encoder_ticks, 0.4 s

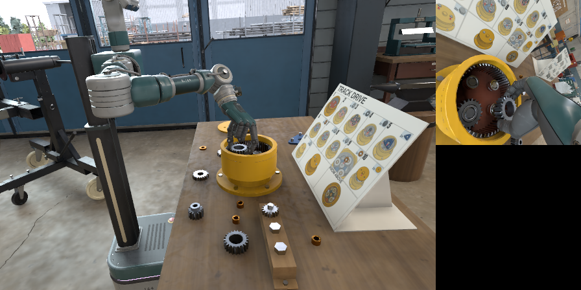R joints 91 85 -93 118 51 -94 70, 435 -446 123, -22 -19 -96, 72 -69 -3, 45, tips 14 17 124, 24 76 125, 6 77 126, -11 43 56, -22 42 51. Torso joints 630. Base. Camera 294 -1157 453, 10 91 -40, 99 -13 -6
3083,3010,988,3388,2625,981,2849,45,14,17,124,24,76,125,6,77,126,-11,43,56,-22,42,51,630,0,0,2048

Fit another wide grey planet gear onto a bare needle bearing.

3047,3008,971,3385,2599,1017,2878,30,17,59,109,22,56,120,5,53,117,-10,42,56,-21,41,51,630,0,0,2048
